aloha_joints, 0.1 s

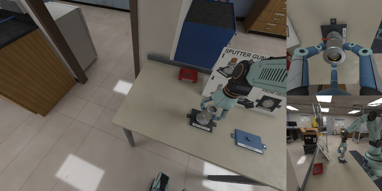R joints -14 16 106 -3 50 -143, 434 107 124, 0 0 -100, -93 37 0, 54, tips 0 -35 147, 30 18 147, -32 18 147. Torso joints 252. Base. Camera 34 248 638, 47 30 -83, 54 -84 0
[-0.239, 0.275, 1.848, -0.047, 0.869, -2.500, 0.38, 0.000, -0.035, 0.147, 0.030, 0.018, 0.147, -0.032, 0.018, 0.147, 0.252, 0.000, 0.000, 0.000]

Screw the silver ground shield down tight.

[-0.239, 0.274, 1.848, -0.047, 0.869, -2.430, 0.36, 0.000, -0.036, 0.147, 0.031, 0.018, 0.147, -0.027, 0.016, 0.147, 0.252, 0.000, 0.000, 0.000]
